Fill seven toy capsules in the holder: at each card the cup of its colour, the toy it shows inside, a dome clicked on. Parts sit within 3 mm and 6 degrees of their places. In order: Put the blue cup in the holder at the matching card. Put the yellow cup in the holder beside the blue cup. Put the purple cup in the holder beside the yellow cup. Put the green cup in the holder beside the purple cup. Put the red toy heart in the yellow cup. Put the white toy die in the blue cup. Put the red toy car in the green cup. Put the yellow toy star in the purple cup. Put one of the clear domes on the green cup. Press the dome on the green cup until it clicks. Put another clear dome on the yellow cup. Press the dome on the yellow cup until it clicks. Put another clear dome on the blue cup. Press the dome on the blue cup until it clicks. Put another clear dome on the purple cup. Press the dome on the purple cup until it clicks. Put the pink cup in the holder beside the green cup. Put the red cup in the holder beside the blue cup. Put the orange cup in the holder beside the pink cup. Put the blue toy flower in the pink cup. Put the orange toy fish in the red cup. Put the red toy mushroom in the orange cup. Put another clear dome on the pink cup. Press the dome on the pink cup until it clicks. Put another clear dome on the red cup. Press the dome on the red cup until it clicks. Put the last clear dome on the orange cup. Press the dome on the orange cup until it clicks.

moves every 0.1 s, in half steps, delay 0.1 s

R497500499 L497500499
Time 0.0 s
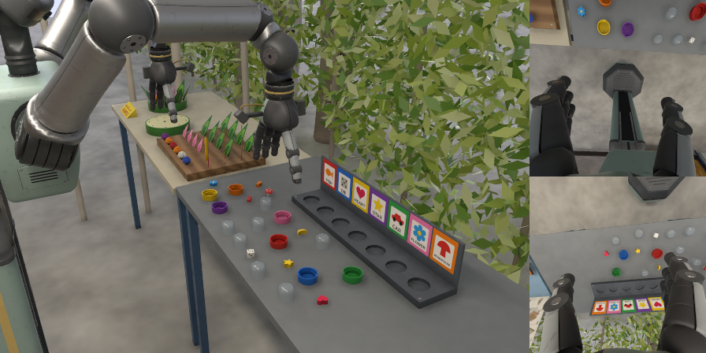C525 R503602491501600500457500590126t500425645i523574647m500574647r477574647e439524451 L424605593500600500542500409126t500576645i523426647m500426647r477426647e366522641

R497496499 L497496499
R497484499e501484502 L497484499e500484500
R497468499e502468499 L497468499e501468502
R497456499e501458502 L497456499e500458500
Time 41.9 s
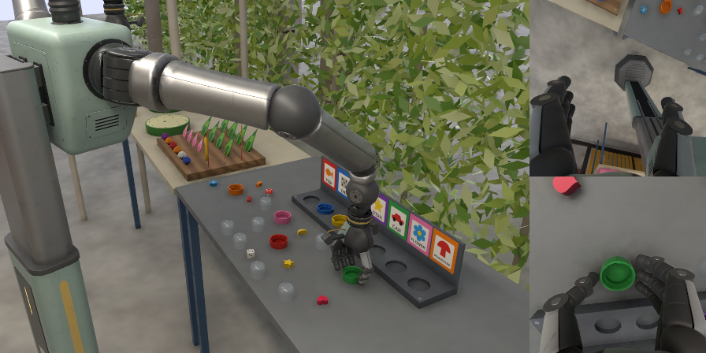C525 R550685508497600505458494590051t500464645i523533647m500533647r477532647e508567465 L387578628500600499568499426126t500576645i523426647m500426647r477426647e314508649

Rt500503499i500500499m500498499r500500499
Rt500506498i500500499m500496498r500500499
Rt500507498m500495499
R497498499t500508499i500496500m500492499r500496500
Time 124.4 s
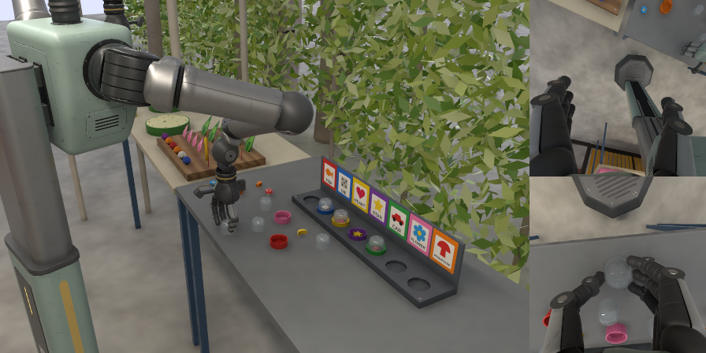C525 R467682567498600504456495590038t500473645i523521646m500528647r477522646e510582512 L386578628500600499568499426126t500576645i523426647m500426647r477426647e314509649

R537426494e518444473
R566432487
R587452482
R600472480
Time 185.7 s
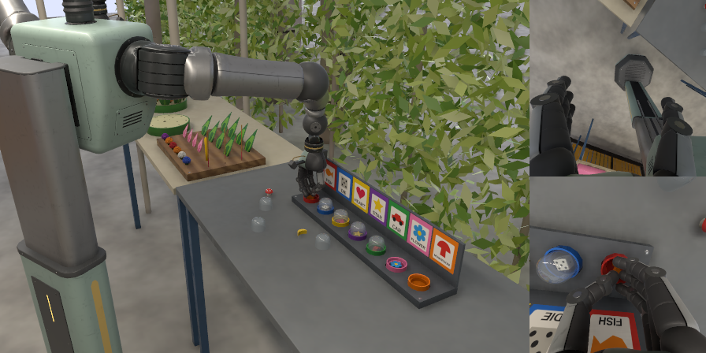C525 R533678608498600502436497577000t500493644i523503646m500510647r477503646e522573542 L374578627500600499582499443126t500576645i523426647m500426647r477426647e299509631

Rt500491501m500506500
hold
Rm500502500r500503500
hold
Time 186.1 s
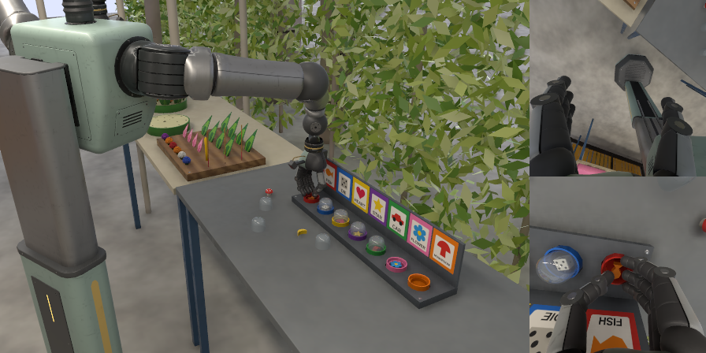C525 R533678608498600502436497577012t500485645i523514647m500514647r477514647e522573542 L374578627500600499582499443126t500576645i523426647m500426647r477426647e299509631

Rt500499500i500501500m500501500r500501500
R499498498t500496500i500504500m500504500r500504500
R499494498t500492500i500508500m500508500r500508500
R499492498
R501492497
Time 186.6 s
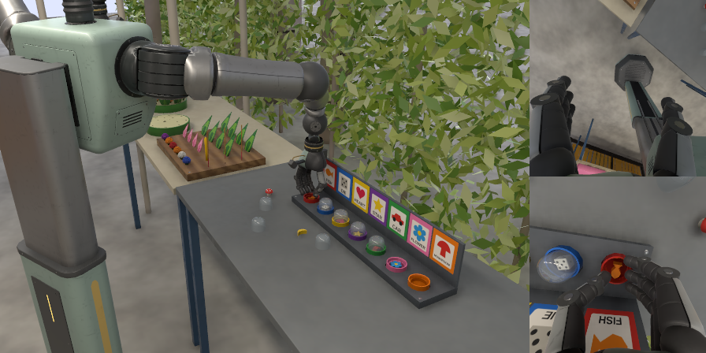C525 R533677608498600502436497577023t500479645i523519647m500520647r477519647e522573542 L374578627500600499582499443126t500576645i523426647m500426647r477426647e299509631

hold
hold
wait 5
R493494504504500502500
R487490513509500506500
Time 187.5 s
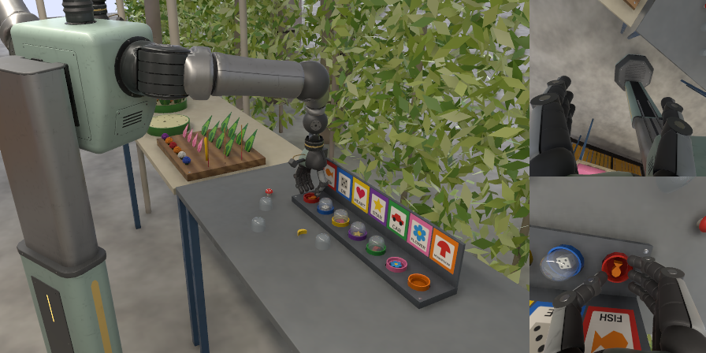C525 R533677608498600502436497577030t500476645i523523647m500523647r477523647e522573542 L374578627500600499582499443126t500576645i523426647m500426647r477426647e299509631

R485496517512500511500
R484508518516500513500
R491516511512500511500
R497518502508500504500
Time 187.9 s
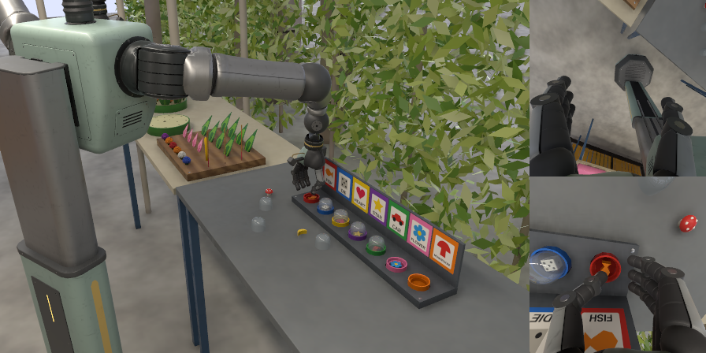C525 R530676612491599510436486576030t500476645i523523647m500523647r477523647e523574539 L374578627500600499582499443126t500576645i523426647m500426647r477426647e299509631

R497512499504500502500
hold
R495502496
R494502495t500499500
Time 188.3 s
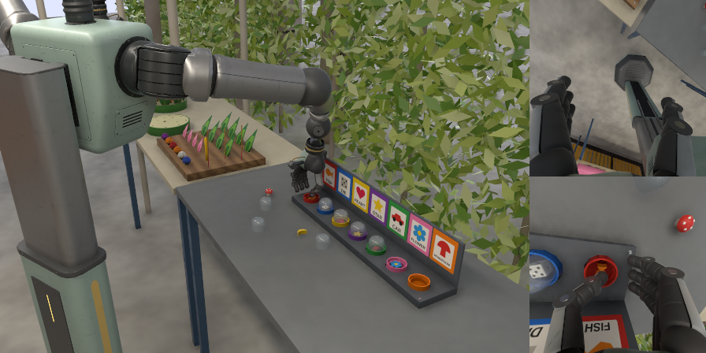C525 R529679612488598514437482575029t500476645i523523647m500523647r477523647e523575538 L374578627500600499582499443126t500576645i523426647m500426647r477426647e299509631

hold
R499498496
R503490493t500498500
R508480490
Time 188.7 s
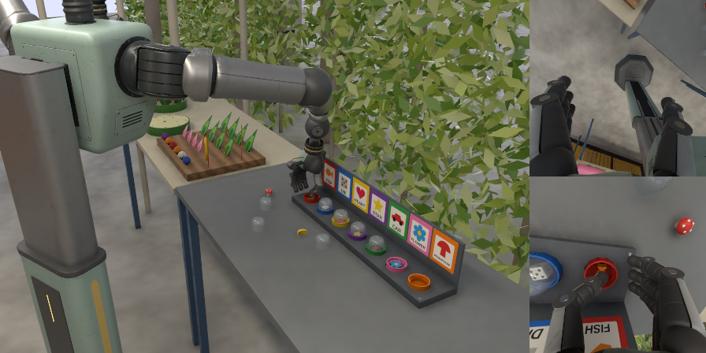C525 R529679612488598514437482575029t500476645i523523647m500523647r477523647e524575537 L374578627500600499582499443126t500576645i523426647m500426647r477426647e299509631

R512482485t500499500
R510490483
R508496490t500501500
hold
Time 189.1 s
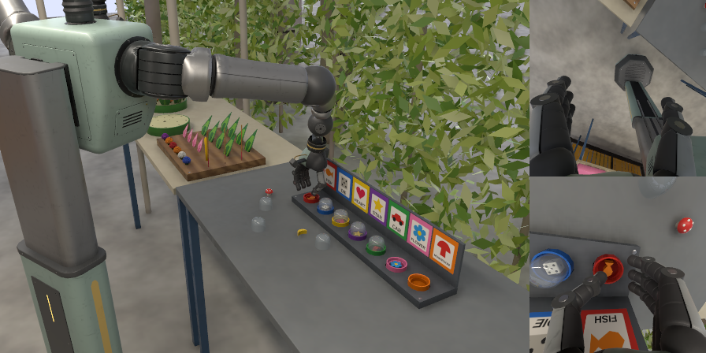C525 R531675609488598514437482575031t500475645i523523647m500523647r477523647e525574534 L374578627500600499582499443126t500576645i523426647m500426647r477426647e299509631

hold
hold
hold
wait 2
R497484499
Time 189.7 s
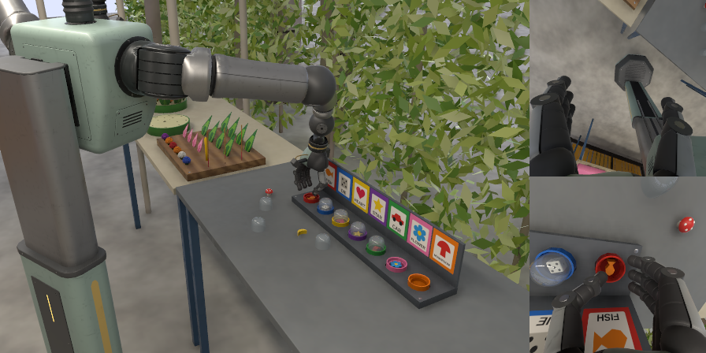C525 R531675609488598514437482575030t500476645i523523647m500523647r477523647e525574533 L374578627500600499582499443126t500576645i523426647m500426647r477426647e299509631

R492470503t500499500i500501500m500501500r500501500
R470464513503506501500e505478497
R440466526504510502500e502486499
R423478536505514504500e497500507
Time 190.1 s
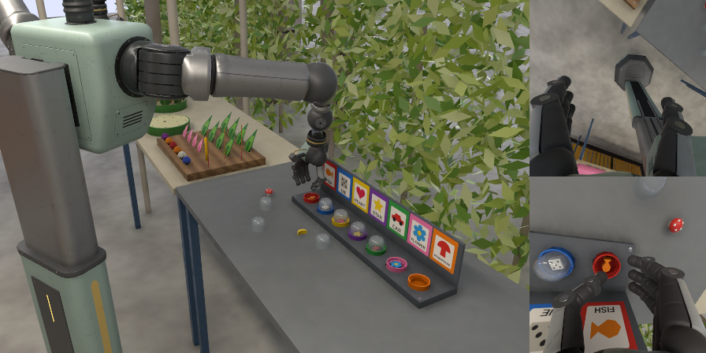C525 R529670610489598515438481576031t500475645i523523647m500523647r477523647e526571533 L374578627500600499582499443126t500576645i523426647m500426647r477426647e299509631

R414492541506518505500
R410502542508518504500
R413512540508518504500
R428526532508516504500
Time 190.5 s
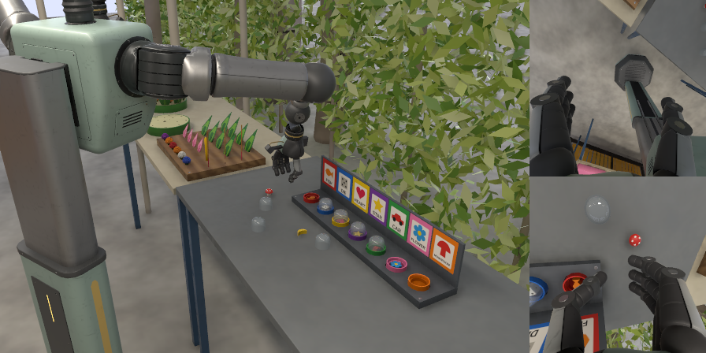C525 R511667619488597521448476582031t500475645i523524647m500524647r477524647e525573535 L374578627500600499582499443126t500576645i523426647m500426647r477426647e299509631

R444538524505512504500
R469536514504510502500
R488526503
R496514498503502501500
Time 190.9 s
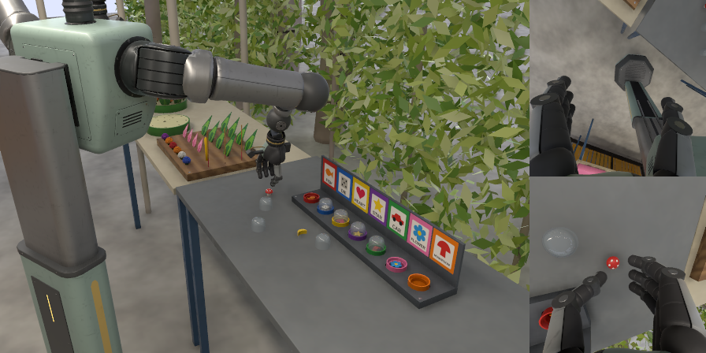C525 R498674625488596526458471586031t500475645i523524647m500524647r477524647e522579539 L374578627500600499582499443126t500576645i523426647m500426647r477426647e299509631

hold
hold
hold
hold
hold
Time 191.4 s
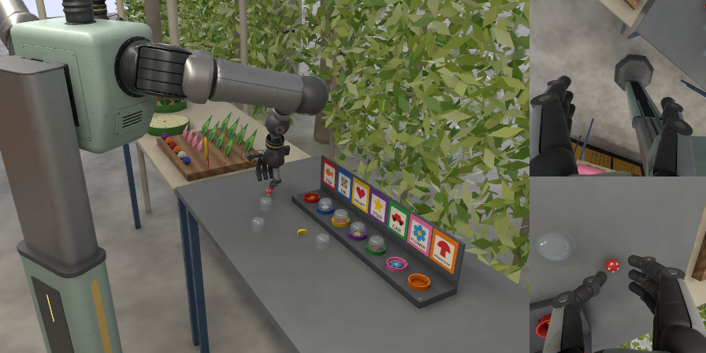C525 R498676625488595527459470586031t500475645i523524647m500524647r477524647e522581538 L374578627500600499582499443126t500576645i523426647m500426647r477426647e299509631

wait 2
R500510500t500501500i500498500m500498500r500498500
R500522500t500502500m500499500
R500532500t500501500m500499500
R500536500500500500500t500501500m500499500
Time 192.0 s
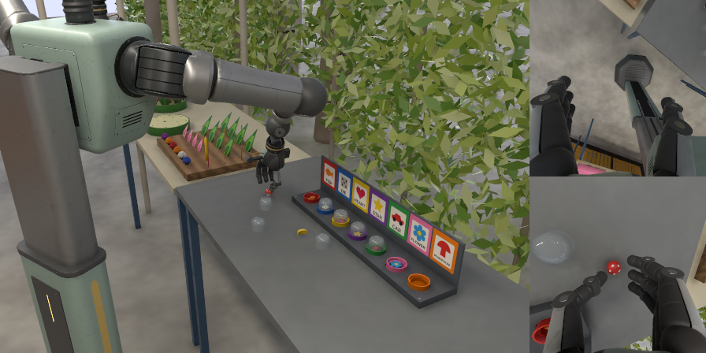C525 R498679626487596527459470586030t500476645i523522647m500523647r477522647e521582539 L374578627500600499582499443126t500576645i523426647m500426647r477426647e299509631

R499530498
R501518497e497500507
R501508497e499498506
R499502498
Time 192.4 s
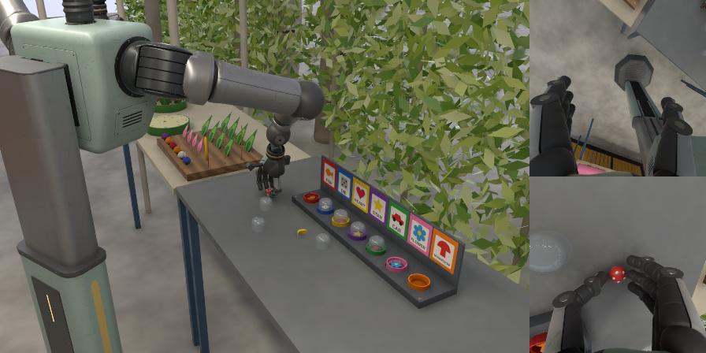C525 R499685626487596527459471586028t500476645i523522647m500522647r477522647e520584540 L374578627500600499582499443126t500576645i523426647m500426647r477426647e299509631

hold
Rt500501500i500498500m500498500r500498500
Rt500504500i500494500m500495500r500494500
hold
Rt500504500i500494500m500495500r500494500
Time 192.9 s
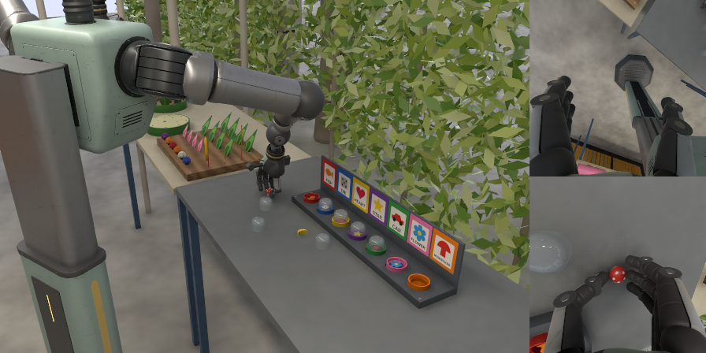C525 R498685626487596527459471586024t500478645i523519647m500519647r477519647e520584540 L374578627500600499582499443126t500576645i523426647m500426647r477426647e299509631

Rt500501500i500499500m500499500r500499500
Ri500500499m500499499r500500499
hold
Rt500503499i500499499m500496499r500499499
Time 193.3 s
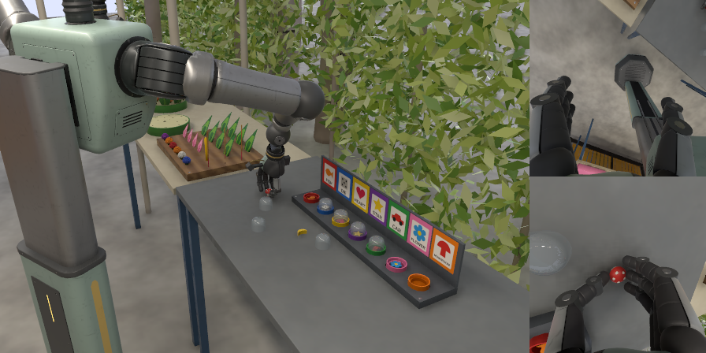C525 R498685626487596527459470586023t500479645i523516646m500519647r477516646e520584540 L374578627500600499582499443126t500576645i523426647m500426647r477426647e299509631

Rr500499500
Ri500499500
hold
hold
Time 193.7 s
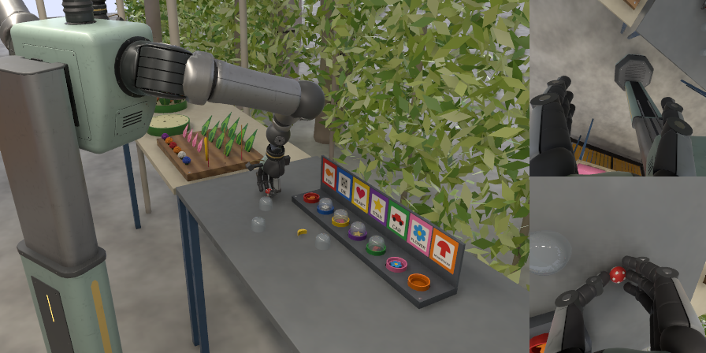C525 R498685626487596527459470586022t500480645i523515646m500519647r477515646e520584540 L374578627500600499582499443126t500576645i523426647m500426647r477426647e299509631

R499498498t500502500
R499496498
R500494500
R500490500
